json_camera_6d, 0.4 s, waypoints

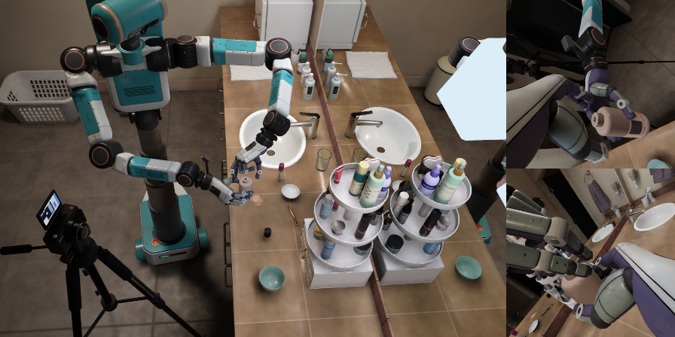R -22 74 1540, 87 -7 49, 38 74 -55, 40, tips 15 15 122, 21 69 123, 3 72 123, -13 73 120, -28 67 108. L -24 29 1499, 0 92 40, 96 -12 26, 65, tips 15 -7 122, 24 -88 123, 6 -88 123, -8 -31 78, -18 -32 70. Camera 1602, 4 -65 -76
{"right": {"position": [-0.022, 0.074, 1.540], "rotation": [0.327, -0.667, -0.669, 0.378, 0.742, -0.554], "gripper": 0.040, "thumb": [0.015, 0.015, 0.122], "index": [0.021, 0.069, 0.123], "middle": [0.003, 0.072, 0.123], "ring": [-0.013, 0.073, 0.120], "little": [-0.028, 0.067, 0.108]}, "left": {"position": [-0.024, 0.029, 1.499], "rotation": [-0.281, -0.385, 0.879, 0.960, -0.117, 0.256], "gripper": 0.065, "thumb": [0.015, -0.007, 0.122], "index": [0.024, -0.088, 0.123], "middle": [0.006, -0.088, 0.123], "ring": [-0.008, -0.031, 0.078], "little": [-0.018, -0.032, 0.070]}}

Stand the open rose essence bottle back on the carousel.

{"right": {"position": [-0.023, 0.076, 1.537], "rotation": [0.328, -0.666, -0.670, 0.376, 0.743, -0.554], "gripper": 0.026, "thumb": [0.017, 0.050, 0.111], "index": [0.021, 0.052, 0.119], "middle": [0.005, 0.060, 0.119], "ring": [-0.013, 0.067, 0.119], "little": [-0.028, 0.067, 0.108]}, "left": {"position": [-0.025, 0.031, 1.497], "rotation": [-0.279, -0.384, 0.880, 0.960, -0.116, 0.254], "gripper": 0.065, "thumb": [0.015, -0.007, 0.122], "index": [0.024, -0.088, 0.123], "middle": [0.006, -0.088, 0.123], "ring": [-0.009, -0.031, 0.077], "little": [-0.018, -0.032, 0.070]}}
